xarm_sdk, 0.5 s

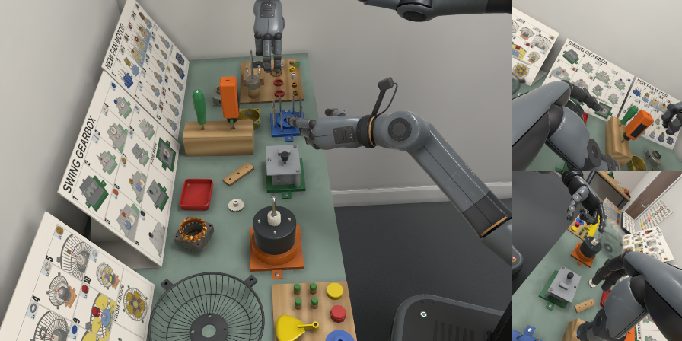R 651 -196 279, 2 0 -100, -20 98 0, 62, tips 17 8 124, 27 86 125, 6 86 124, -13 40 67. L 515 -17 254, 60 -69 -41, -76 -65 0, 51, tips 17 -1 123, 28 -92 125, 6 -44 75, -13 -41 67. Base. Camera 326 812 933, 26 -67 -70, -95 -31 -6
right.set_servo_cartesian([650.8, -195.5, 279.1, -180.0, 0.9, -168.5])
right.set_gripper_position(547)
right.move_thumb(16.9, 7.8, 123.7)
right.move_index(27.1, 85.8, 124.6)
right.move_middle(5.6, 86.4, 124.2)
right.move_ring(-13.1, 40.0, 66.9)
left.set_servo_cartesian([515.3, -17.2, 254.2, -179.4, -65.8, -49.8])
left.set_gripper_position(450)
left.move_thumb(17.1, -0.6, 123.4)
left.move_index(27.7, -92.0, 125.1)
left.move_middle(5.6, -43.9, 75.0)
left.move_ring(-13.1, -40.6, 66.9)
base.move(0.0, 0.0, 0.0)

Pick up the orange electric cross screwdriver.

right.set_servo_cartesian([654.7, -194.9, 276.2, -180.0, 0.3, -168.5])
right.set_gripper_position(546)
right.move_thumb(17.0, 7.6, 123.7)
right.move_index(27.3, 86.1, 124.5)
right.move_middle(5.6, 86.8, 124.5)
right.move_ring(-13.1, 40.0, 66.5)
left.set_servo_cartesian([519.6, -17.2, 251.7, -180.0, -65.7, -49.3])
left.set_gripper_position(447)
left.move_thumb(17.1, -0.5, 123.4)
left.move_index(27.8, -91.6, 124.9)
left.move_middle(5.6, -43.9, 74.9)
left.move_ring(-13.1, -40.7, 66.9)
base.move(95.8, 2.9, 3.3)
